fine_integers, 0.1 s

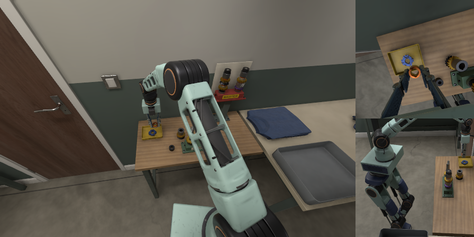R 542 335 119, 1 1 -100, 23 -97 0, 33. Base. Camera 0 142 750, 69 6 -72, 9 -100 0
54201,33456,11908,-31141,-3696,-174,3349,0,0,0

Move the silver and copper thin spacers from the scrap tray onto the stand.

52851,29261,15383,-31208,-3638,-40,12,-12,-10,0
